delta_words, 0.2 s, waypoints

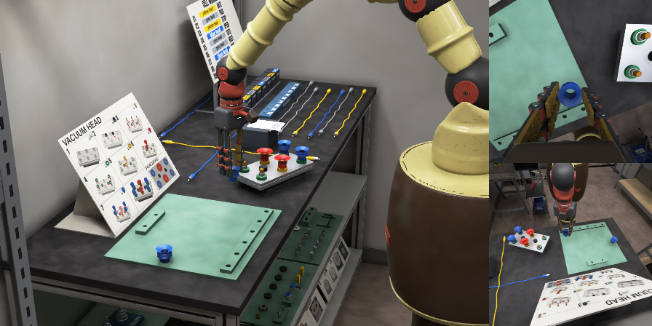R -39 866 1977, 0 100 -1, 67 1 74, 39. Camera 1006, 0 40 92, 100 1 0

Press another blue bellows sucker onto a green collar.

R right 11 up 4 away 59 tipaway 1 close 10
